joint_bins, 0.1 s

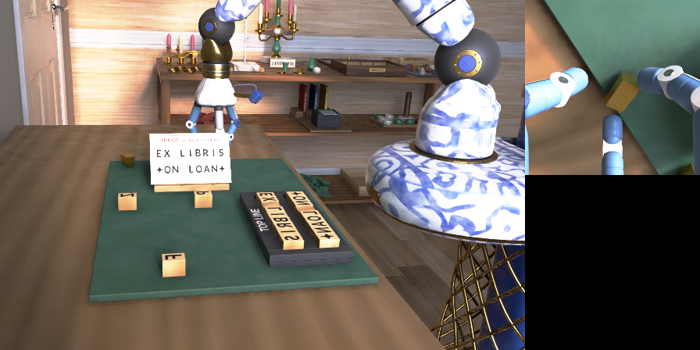R joints 30 39 -2 97 2 44 -66, 478 -251 46, 0 1 -100, 84 54 1, 45, tips 0 -31 147, 26 15 147, -26 15 147. Torso joints 470. Base. Camera 624 927 377, -20 -93 -32, -98 20 5

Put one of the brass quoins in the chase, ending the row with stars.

128 129 128 128 128 128 128 42 128 132 128 124 127 128 130 127 128 128 128 128 128
